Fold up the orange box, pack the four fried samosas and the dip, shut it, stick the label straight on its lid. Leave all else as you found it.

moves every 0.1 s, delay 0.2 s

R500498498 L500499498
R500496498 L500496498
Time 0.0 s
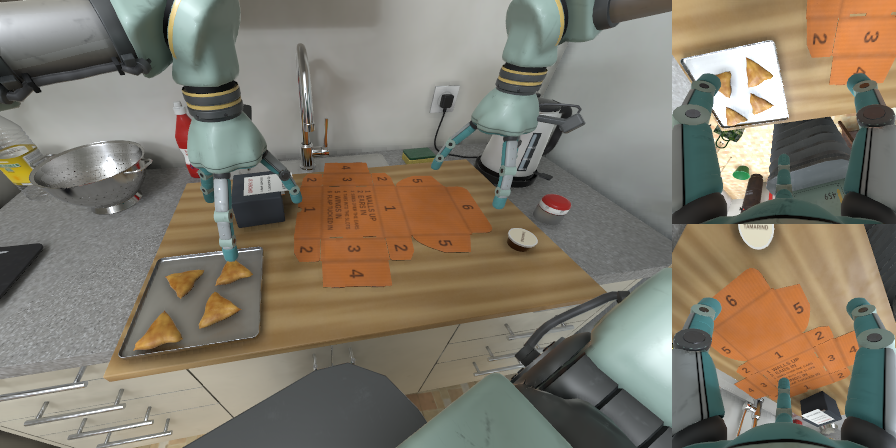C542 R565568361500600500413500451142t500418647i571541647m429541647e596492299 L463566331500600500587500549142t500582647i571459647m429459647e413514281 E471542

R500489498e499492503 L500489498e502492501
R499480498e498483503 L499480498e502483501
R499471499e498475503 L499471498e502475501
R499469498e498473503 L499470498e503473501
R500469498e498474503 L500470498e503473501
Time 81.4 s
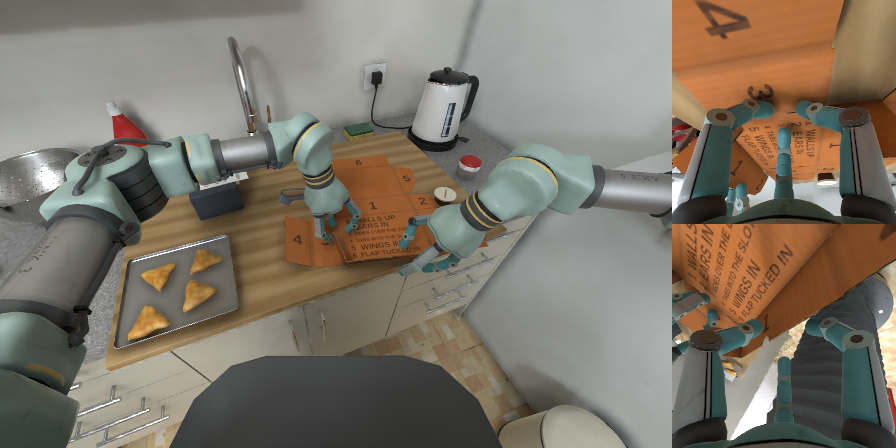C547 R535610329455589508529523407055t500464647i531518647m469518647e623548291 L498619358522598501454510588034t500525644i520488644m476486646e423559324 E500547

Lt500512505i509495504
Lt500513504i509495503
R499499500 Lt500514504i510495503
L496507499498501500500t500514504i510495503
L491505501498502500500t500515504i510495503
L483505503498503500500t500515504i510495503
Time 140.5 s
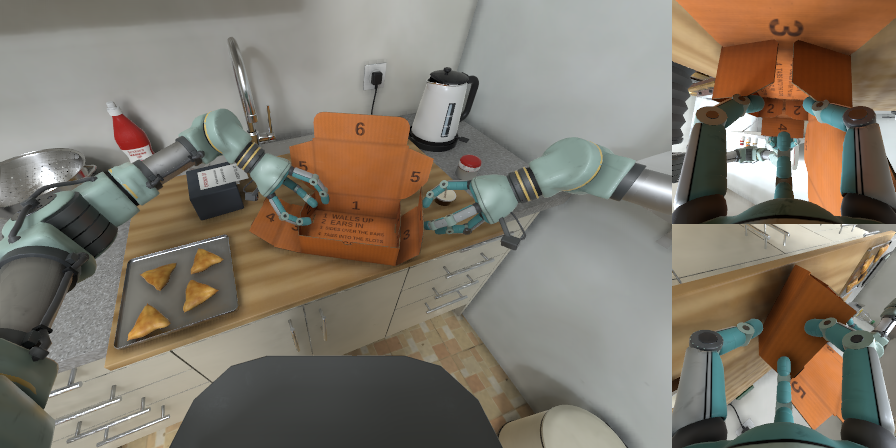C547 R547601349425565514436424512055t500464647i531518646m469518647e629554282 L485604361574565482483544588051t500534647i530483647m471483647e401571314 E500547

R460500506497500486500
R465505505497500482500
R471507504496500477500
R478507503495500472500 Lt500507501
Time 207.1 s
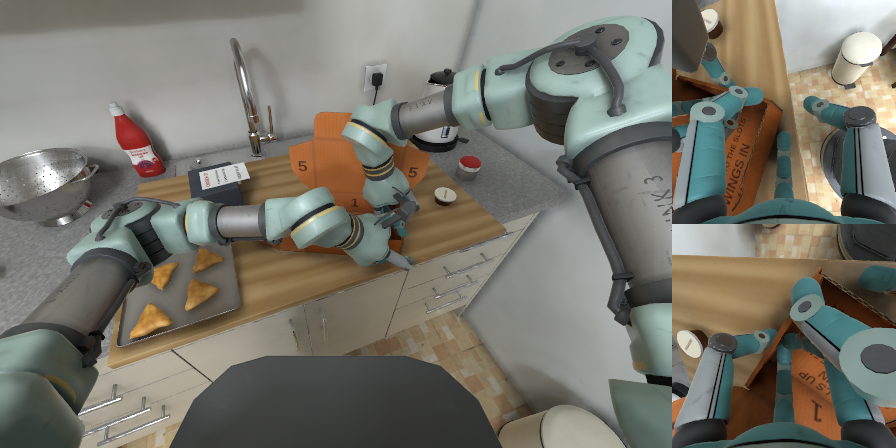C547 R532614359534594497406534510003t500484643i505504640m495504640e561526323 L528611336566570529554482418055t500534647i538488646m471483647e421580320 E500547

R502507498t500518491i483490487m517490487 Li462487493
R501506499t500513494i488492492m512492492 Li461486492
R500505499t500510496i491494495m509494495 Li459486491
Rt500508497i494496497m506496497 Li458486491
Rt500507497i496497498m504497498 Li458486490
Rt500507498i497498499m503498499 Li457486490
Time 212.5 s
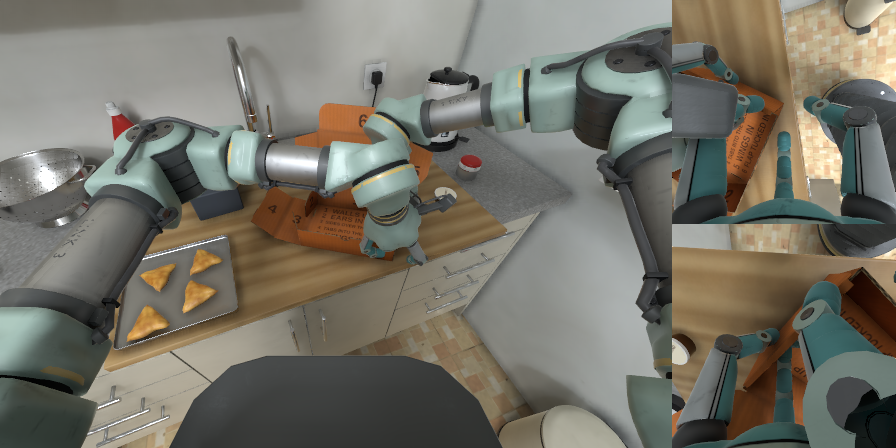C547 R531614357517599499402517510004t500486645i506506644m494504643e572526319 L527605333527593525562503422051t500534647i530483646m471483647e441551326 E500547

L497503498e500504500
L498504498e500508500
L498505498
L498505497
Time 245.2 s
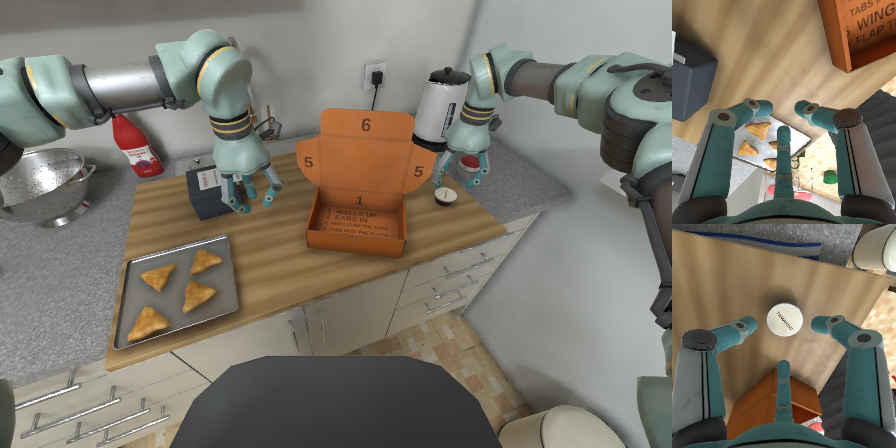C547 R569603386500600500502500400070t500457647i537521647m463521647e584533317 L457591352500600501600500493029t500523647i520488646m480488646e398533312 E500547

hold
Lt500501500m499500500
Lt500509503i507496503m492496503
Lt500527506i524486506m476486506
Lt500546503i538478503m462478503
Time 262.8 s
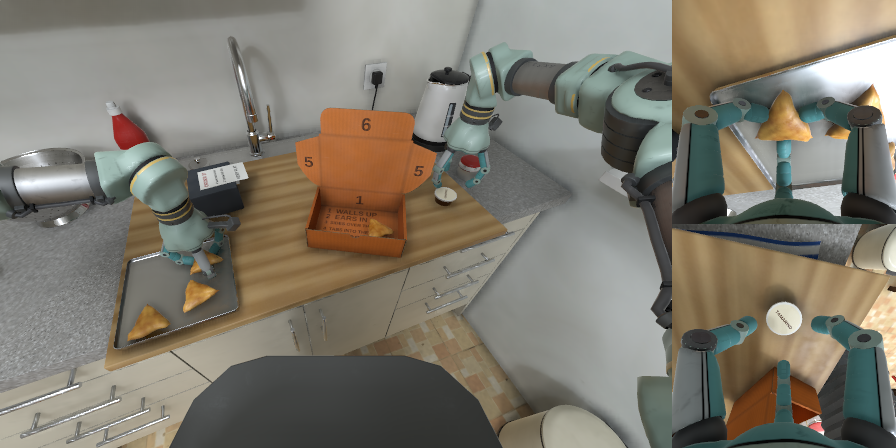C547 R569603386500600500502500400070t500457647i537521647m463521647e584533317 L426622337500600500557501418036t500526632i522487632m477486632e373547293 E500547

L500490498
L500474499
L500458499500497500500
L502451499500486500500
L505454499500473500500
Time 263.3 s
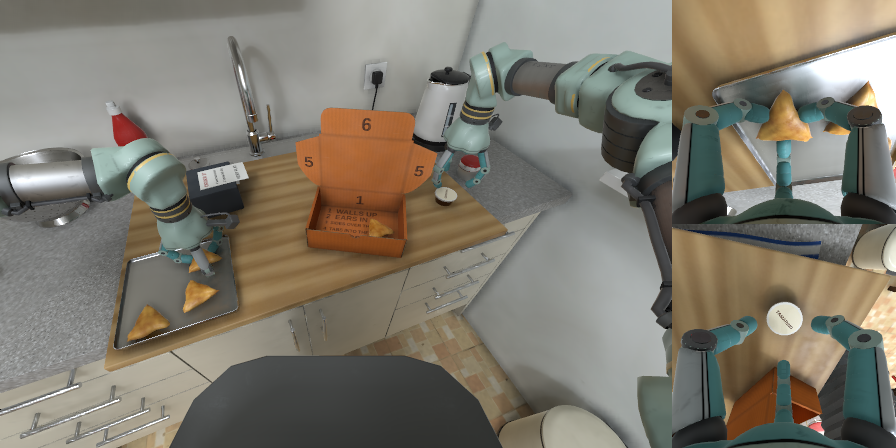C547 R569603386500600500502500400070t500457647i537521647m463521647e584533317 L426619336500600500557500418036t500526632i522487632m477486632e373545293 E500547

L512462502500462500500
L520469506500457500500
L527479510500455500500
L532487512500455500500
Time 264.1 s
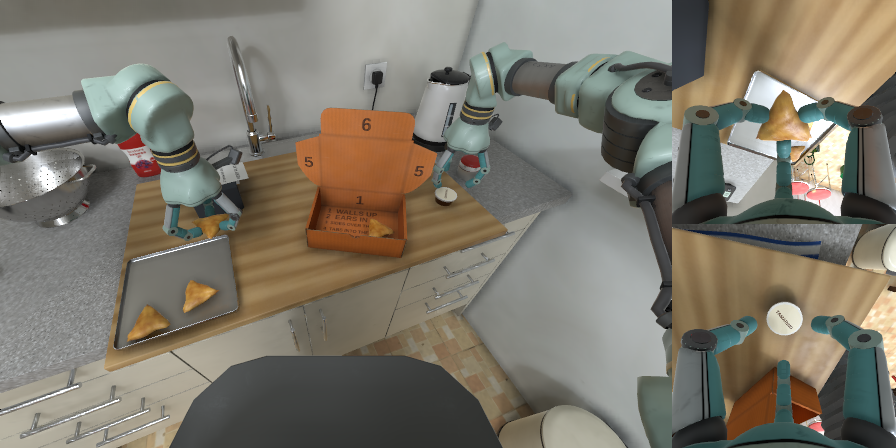C547 R569603386500600500502500400070t500457647i537521647m463521647e584533317 L439598341500600500599500489036t500526632i522487632m477486632e381536300 E500547

L535498512500454499500
L535497512500455499500
L535497512500455500500
L535497512501455500500
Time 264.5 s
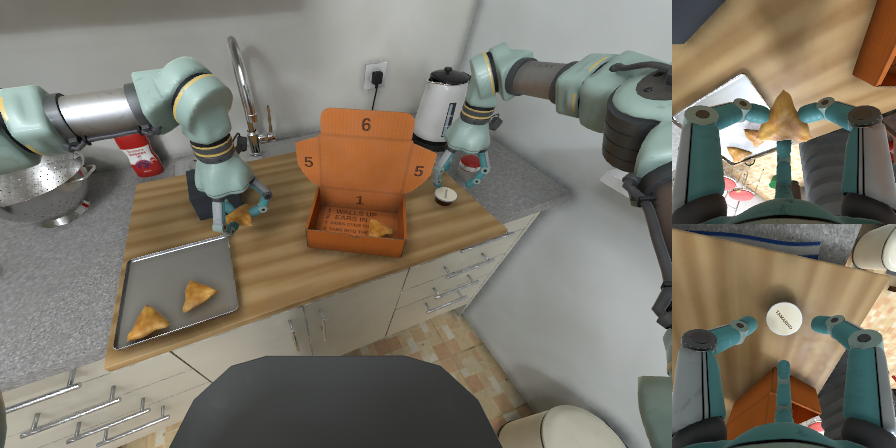C547 R569603386500600500502500400070t500457647i537521647m463521647e584533317 L451597346500600500589500545036t500526632i522487632m477486632e391539309 E500547

L535498511500454500500
L535497512501454500500
L535497511500454500500
L535497512501455500500
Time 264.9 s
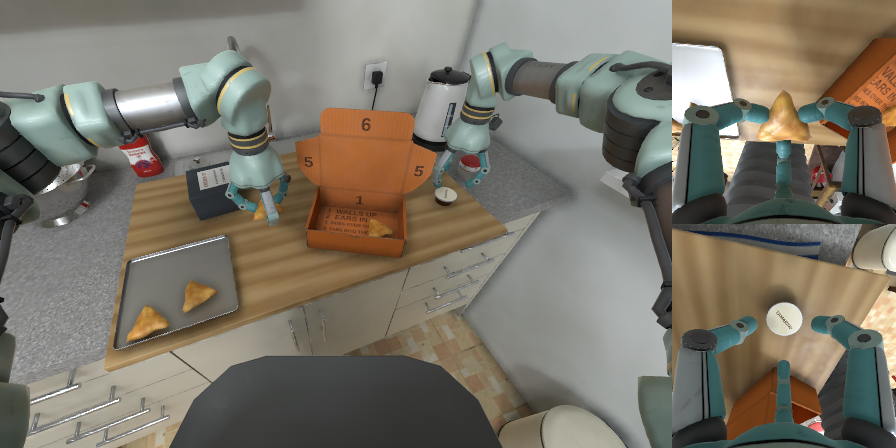C547 R569603386500600500502500400070t500457647i537521647m463521647e584533317 L464596350500600500551500586036t500526632i522487632m477486632e403541316 E500547

L535498511500455499500
L536498512501457499500
L541500514500466500500
L546505516501478500500e555510512
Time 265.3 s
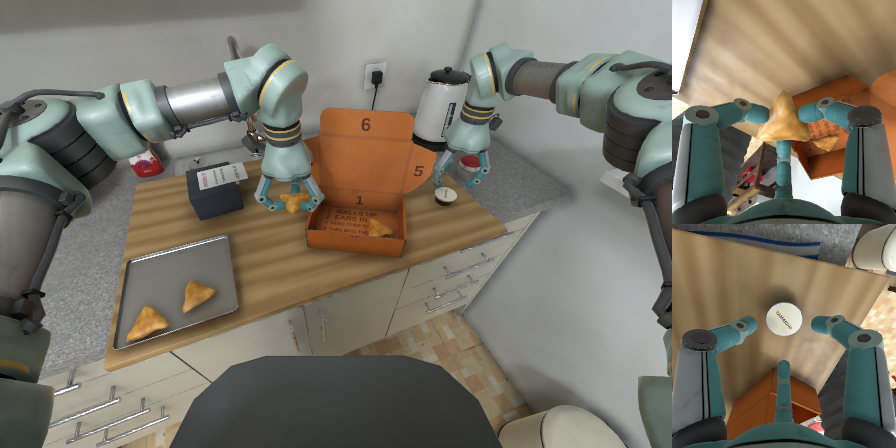C547 R569603386500600500502500400070t500457647i537521647m463521647e584533317 L477596355500600500496500600036t500526632i522487632m477486632e415543321 E500547

L541523514500489500500
L530541510
L515550505
L505548501
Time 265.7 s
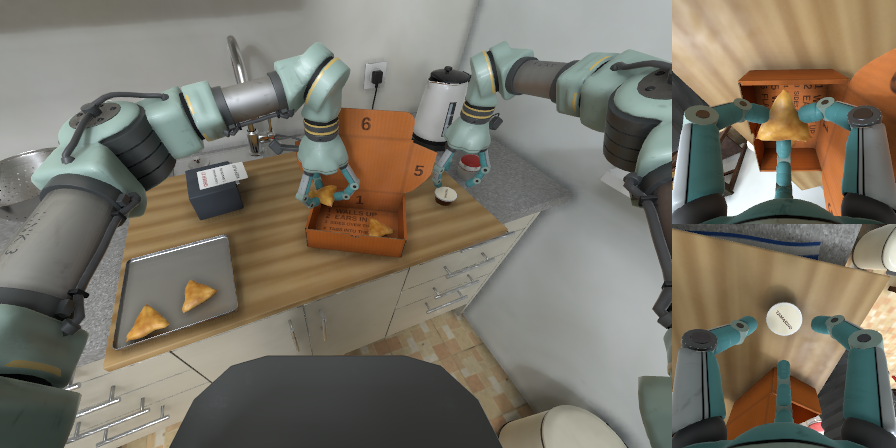C547 R569603386500600500502500400070t500457647i537521647m463521647e584532317 L493598361500600500464500593036t500526632i522487632m477486632e432546325 E500547

L499539499
L498529499
L499519499
L499511499501500500500
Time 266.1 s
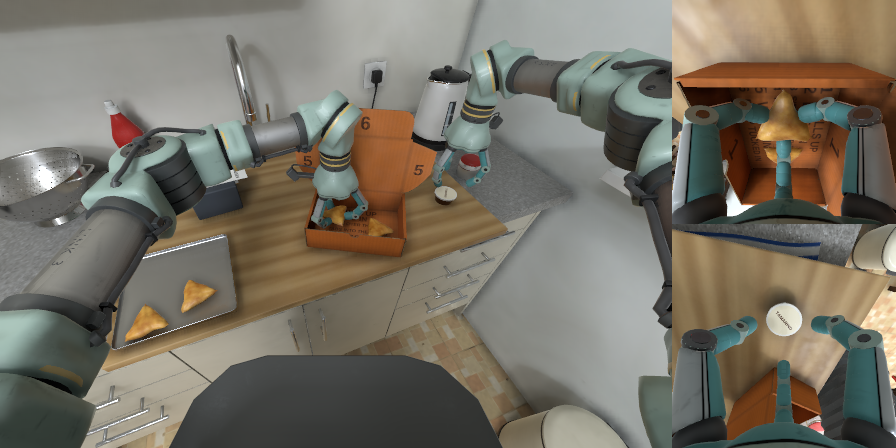C547 R569602386500600500502500400070t500457647i537521647m463521647e584532317 L497616362500600500463500593036t500526632i522487632m477486632e436558325 E500547

hold
hold
L499499498
hold
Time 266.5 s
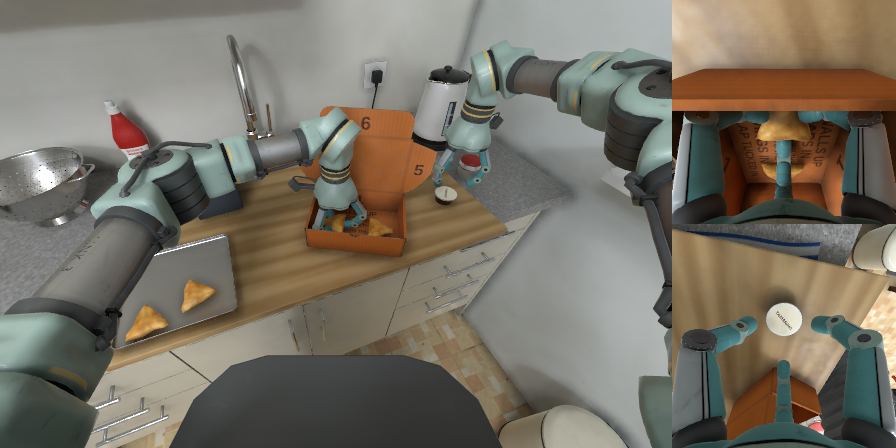C547 R569602386500600500502500400070t500457647i537521647m463521647e584532317 L497621363500600501463499593036t500526632i522487632m477486632e436562325 E500547

hold
hold
hold
L498498498
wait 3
Lt500497498i496502498m503502499
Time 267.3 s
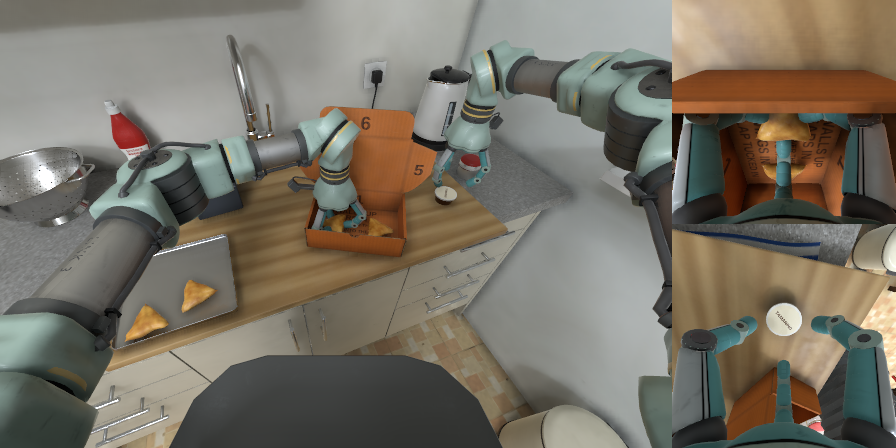C547 R569602386500600500502500400070t500457647i537521647m463521647e584532317 L496621362500600501463499593036t500526632i522487632m477486632e436562325 E500547

Lt500499500i499501500m501501500
Lt500501500i501500500m499500500
Lt500502500i502499500m498499500
Lt500504500i503498500m497498500
Lt500505500i504498500m496498502
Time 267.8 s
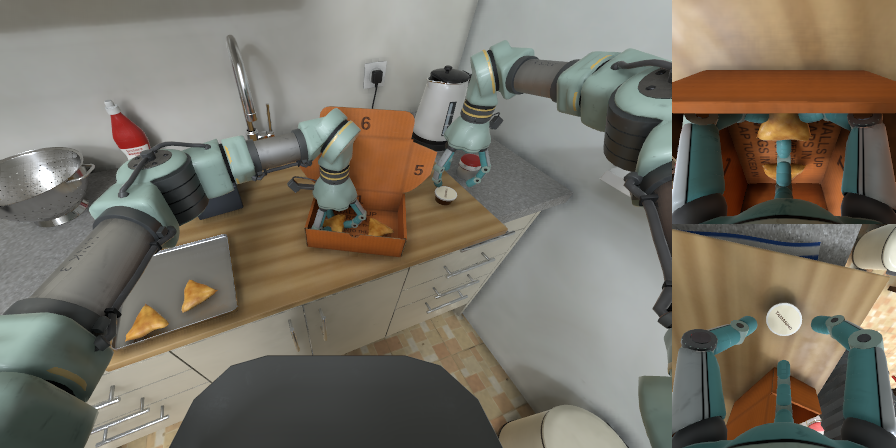C547 R569602386500600500502500400070t500457647i537521647m463521647e584532317 L496621362500600501463499593037t500526633i522487633m476486632e436562325 E500547

Li504498501m498499501
Lm499499500
L499496499
L499479499i501499500m499500500
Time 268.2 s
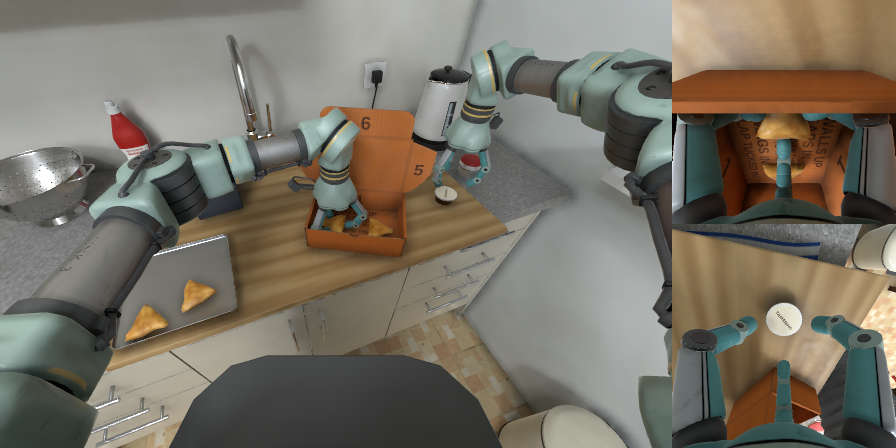C547 R569602386500600500502500400070t500457647i537521647m463521647e584532317 L496621362500600501463499593045t500531633i526485633m473484634e436562325 E500547

L498459498500499500500m499500500
L497440497500492500500
L492435493500483500500
L477447483500473500500e477477497
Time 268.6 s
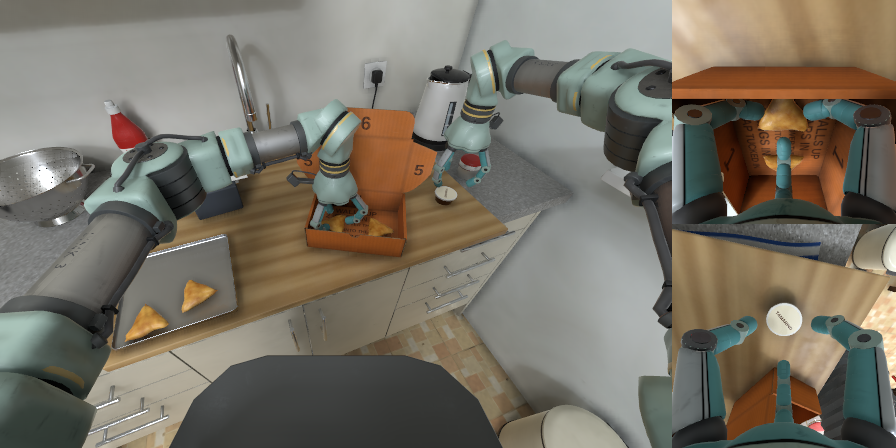C547 R569602386500600500502500400070t500457647i537521647m463521647e584532317 L496615362500600501463499593047t500532633i528484633m472484633e436557325 E500547

L460467471500465500500
L445487463499460499500
L440497459499459499500
L439502458499459500500
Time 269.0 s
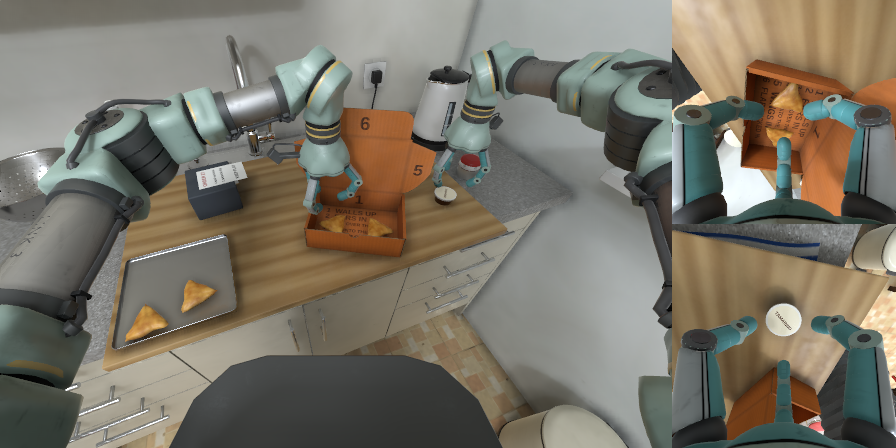C547 R569603386500600500502500400070t500457647i537521647m463521647e583532317 L489597357500600501437499578048t500532633i528484633m472484633e427548324 E500547

R499502498 L440503458499459500500
R501518497 L441504458500459500500
R502535497 L441504458500459500500e442514466
R502542497 L441504458499461501500e444510462
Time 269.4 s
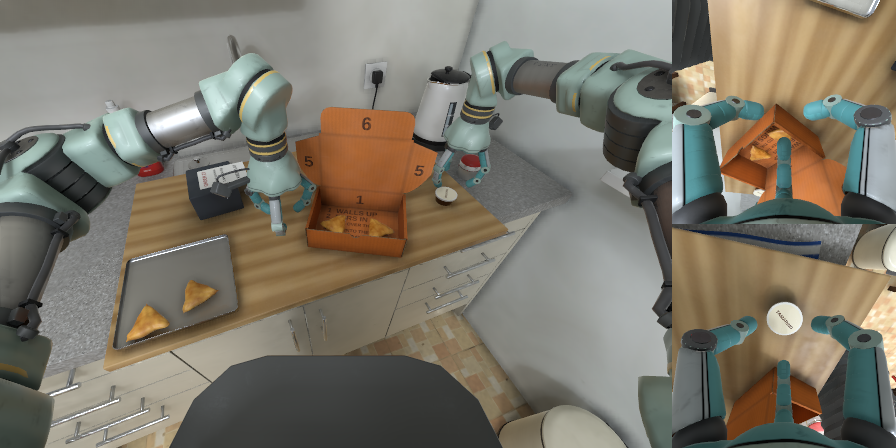C547 R569603386500600500502500400070t500457647i537521647m463521647e584533317 L468596343500600501407500537048t500532633i528484633m472484633e405554317 E500547

R501537498 L441503458499465500500
R500523498 L443504459499477500500
L447508461
L459516470
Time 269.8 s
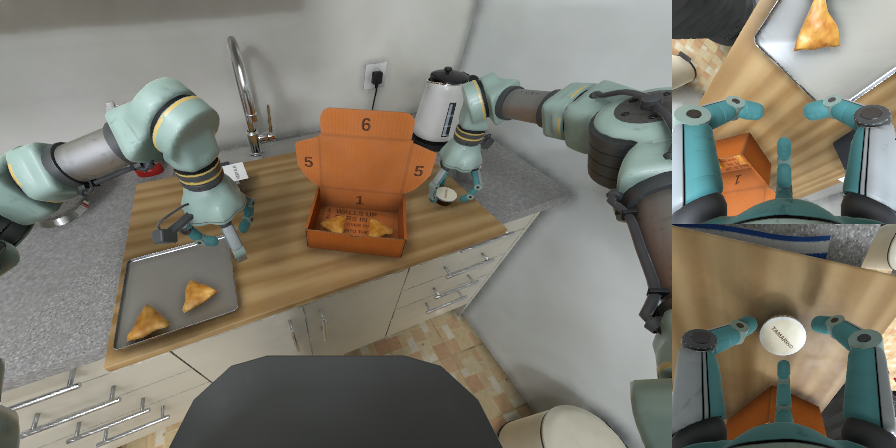C547 R569617386500600500502500400070t500457647i537521647m463521647e584541318 L447598328500600501401500488048t500532633i528484633m472484633e383559304 E500547

L474522480
L488518490
L497509497
hold
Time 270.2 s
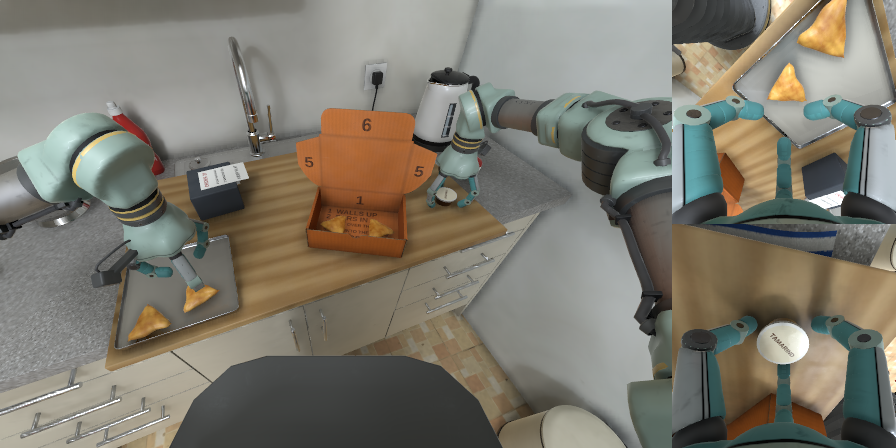C547 R569619386500600500502500400070t500457647i537521647m463521647e585542319 L431604317501600501402501479048t500532633i528484633m472484633e369562288 E500547

hold
hold
hold
hold
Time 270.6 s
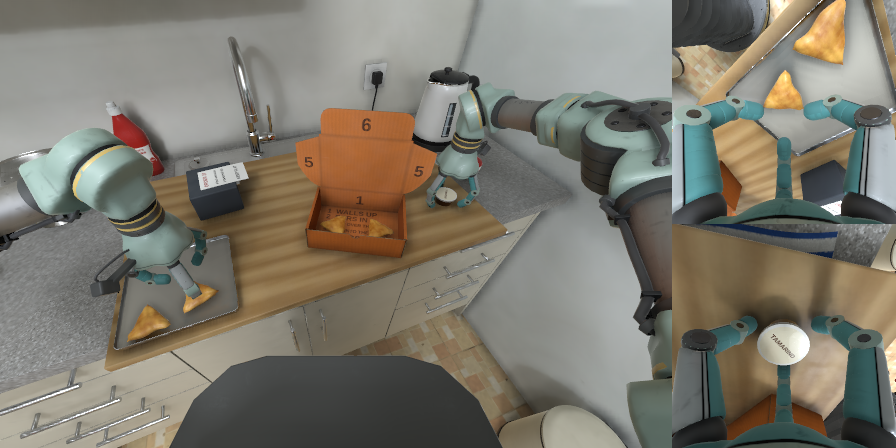C547 R569619386500600500502500400070t500457647i537521647m463521647e585542319 L430606317500600500402500479048t500532633i528484633m472484633e368563286 E500547

R501499499 L501499499
hold
hold
L501499499
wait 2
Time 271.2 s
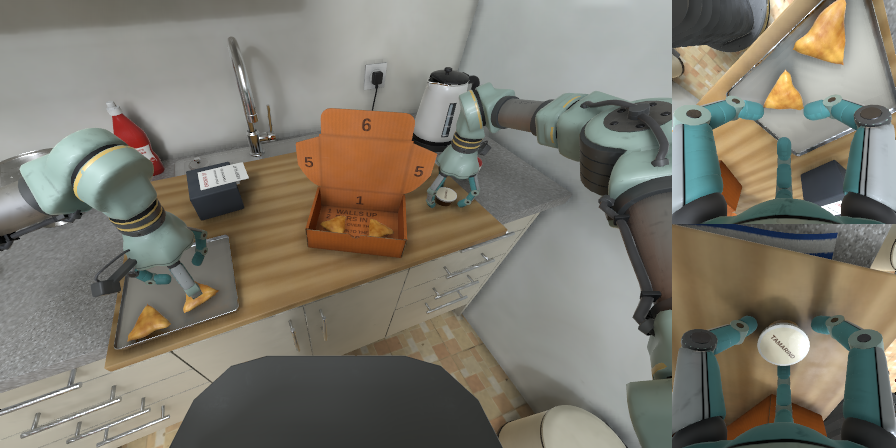C547 R570619386500600500502500400070t500457647i537521647m463521647e584543319 L430606317500600500402500479048t500532633i528484633m472484633e368563286 E500547

Rt500505500i496498500m505498500
hold
Rt500506500i496498500
Rt500506500i496497500m505497500
Rt500506500i496497500m505497500
Rt500506500i496497500m505497500
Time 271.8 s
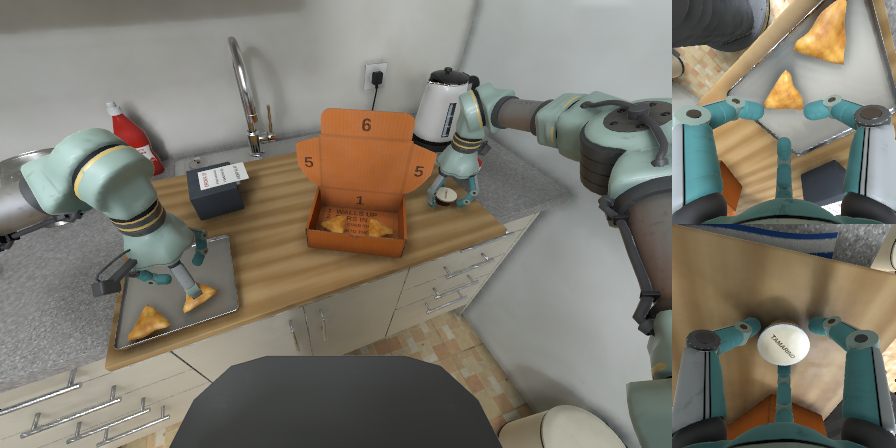C547 R569619386500600500502500400062t500462647i534520647m466520647e584543319 L430606317500600500402500479048t500532633i528484633m472484633e368563286 E500547

Rt500506500i495498500m505497500
Rt500506500i495498500m505497500
Rt500506500i495498500m505497500
Rt500501500i500499500m505497500
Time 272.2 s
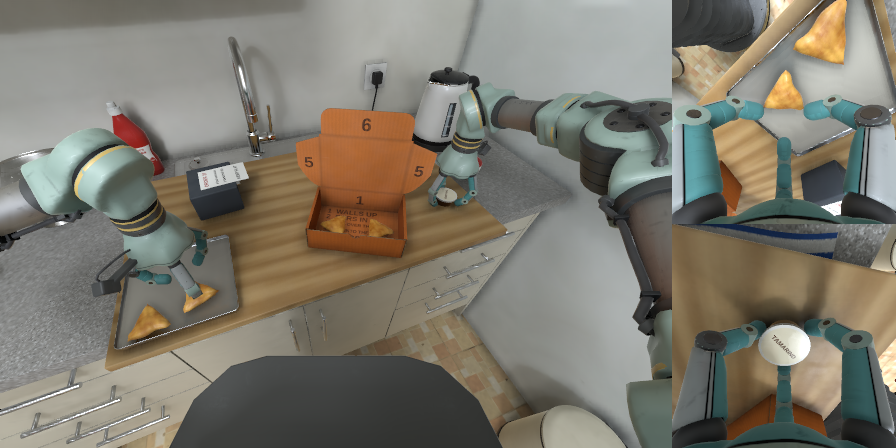C547 R569619386500600500502500400050t500469647i530517647m471517647e584543319 L430606317500600500402500479048t500532633i528484633m472484633e368563286 E500547

Rt500502499i499498499m502499499
Rt500505498i494496498m506496498
Rt500510497i489494496m510494496
Rt500511496i487493495m512493495
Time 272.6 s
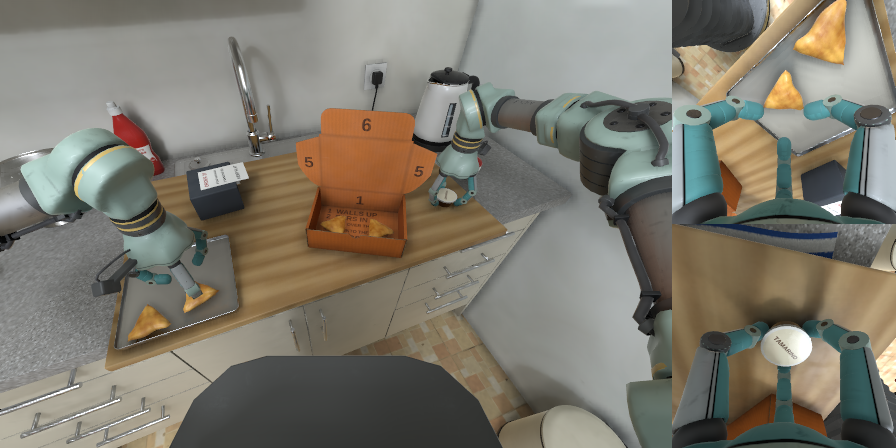C547 R570619386500600500502500400045t500471647i528516647m473516647e585543319 L430606317500600500402500479048t500532633i528484633m472484633e369563287 E500547

hold
hold
R501495498
R501488497
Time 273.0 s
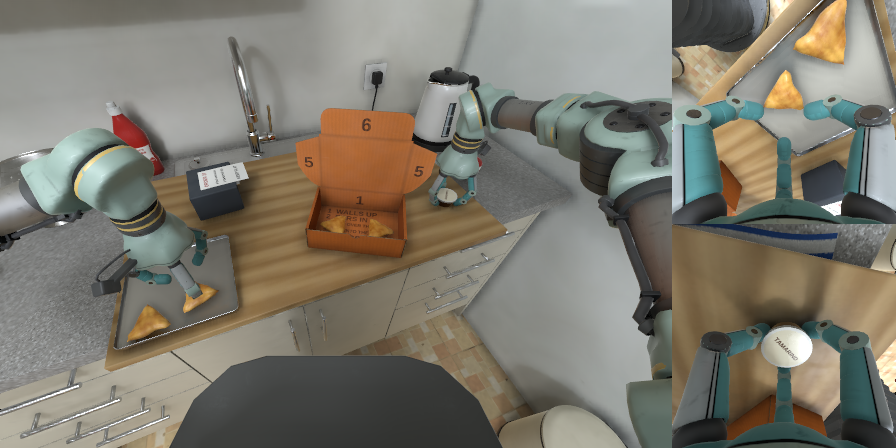C547 R570620386500600500502500400042t500474646i526516646m474515646e584543319 L430606317500600500402500479048t500532633i528484633m472484633e368563286 E500547

R502473493
R502459486
R501456472500502500500
R499461457500503500500
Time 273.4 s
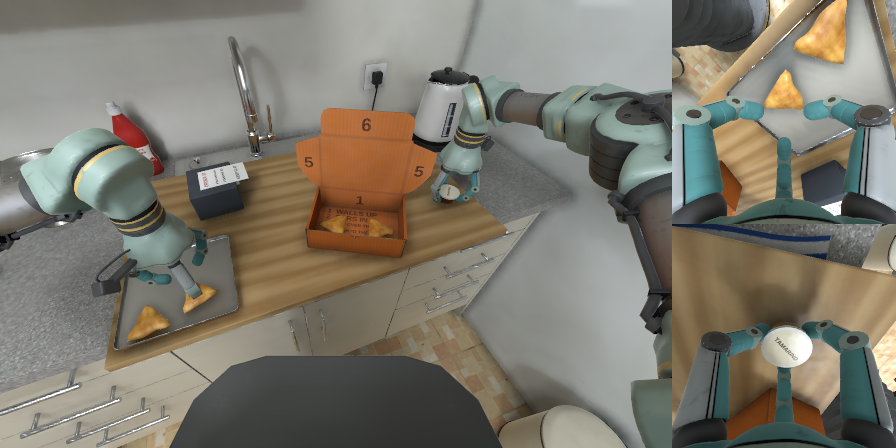C547 R570614385500600500502500400042t500474646i526516646m474515646e585540318 L430606317500600500402500479048t500532633i528484633m472484633e368563286 E500547

R496471444500504500500
R492479437500504500500
R480485438499505501500
R465488445499505501500
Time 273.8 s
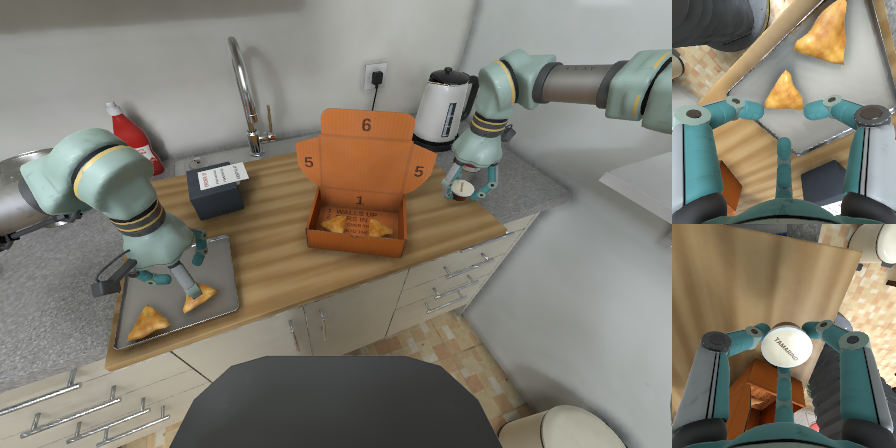C547 R569601370500600501498501400042t500474646i526516646m474515646e597527309 L430606317500600500402500479048t500532633i528484633m472484633e368563286 E500547

R448490463499505500500e487486503
R436493481499504500500e468490518
R430495495499504500500e454493527
R428496500499505500500
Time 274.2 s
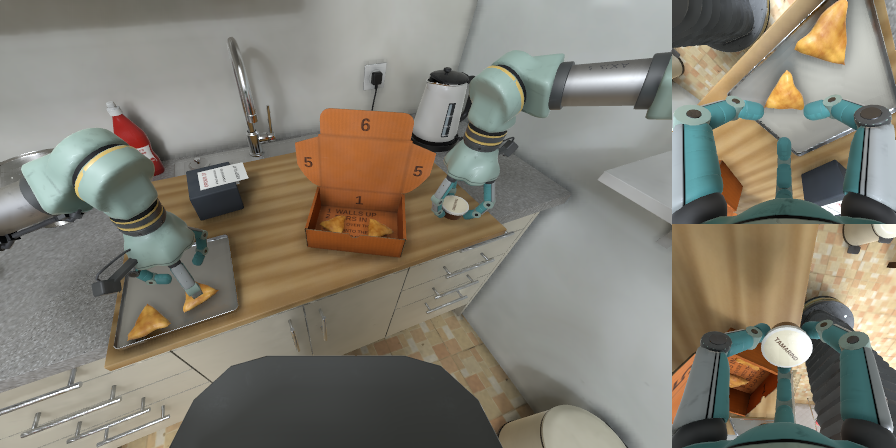C547 R555597353500600501492501400042t500474646i526516646m475515646e603520302 L430606317500600500402500479048t500532633i528484633m472484633e368563287 E500547

R429497502500504500500
R430498501500503501500
R435509501
R443523501
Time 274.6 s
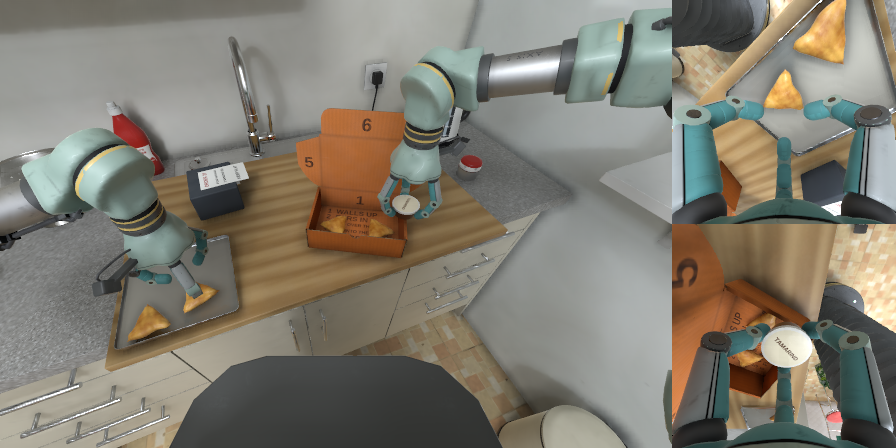C547 R530596353501600500487500401042t500474646i526516646m475515646e587518311 L430607317500600500402500479048t500532633i528484633m472484633e369563286 E500547

R459538501
R478545501
R493542500
R500534499
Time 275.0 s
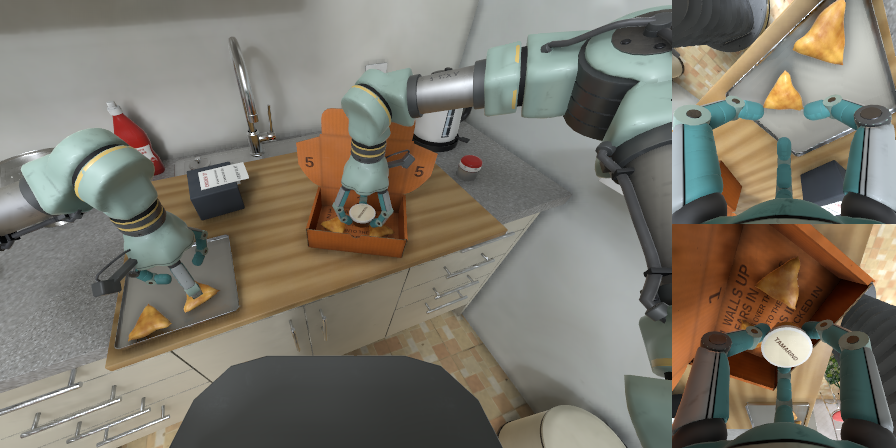C547 R510606354500600499486499401042t500474646i526516646m475515646e569523319 L430607317500600500402500479048t500532633i528484633m472484633e369563287 E500547

R502523498
R501513498
R500505498
R500501499
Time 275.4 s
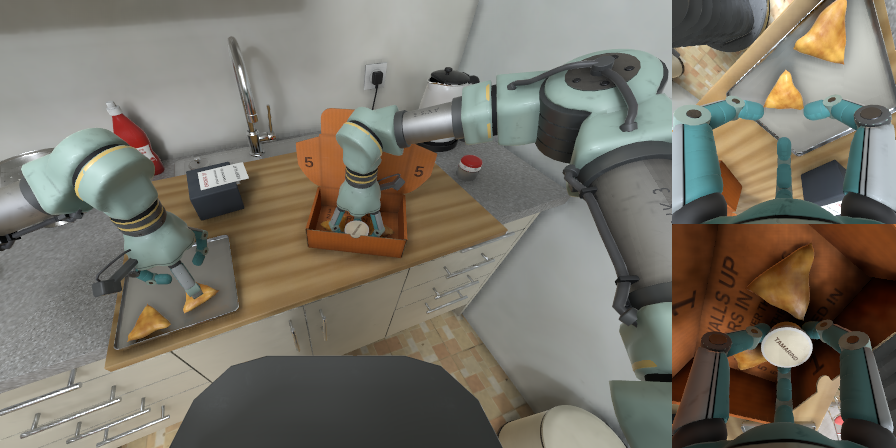C547 R509618354500600500486500401042t500474646i526516646m475515646e567532322 L430606317500600500402500479048t500532633i528484633m472484633e369563287 E500547

hold
hold
R502499499
Rt500508497i489492496m512494496
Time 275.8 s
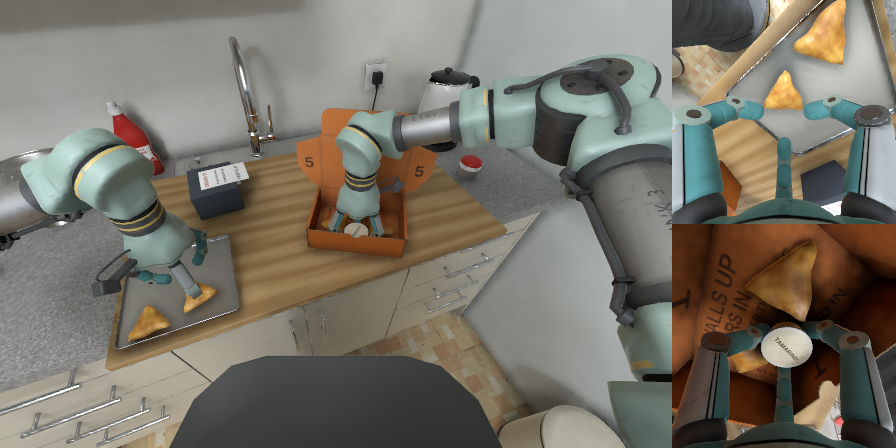C547 R509619354500600500486500401042t500474646i526516646m475515646e567533322 L430607317500600500402500479048t500532633i528484633m472484633e369563286 E500547

hold
hold
R502499499
hold
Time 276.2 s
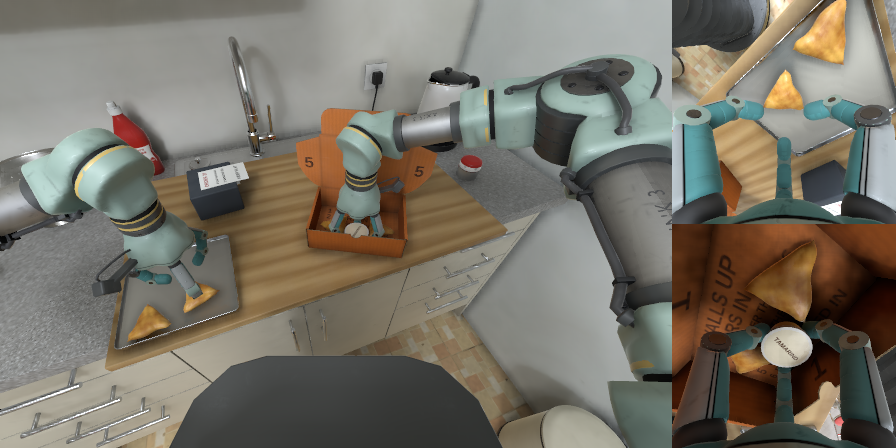C547 R509619354500600500486500401042t500474646i527516646m475515646e567533322 L430607317500600500402500479048t500532633i528484633m472484633e369563287 E500547

hold
hold
hold
Ri489494497m510495497
Rt500504499i495497499m505498499
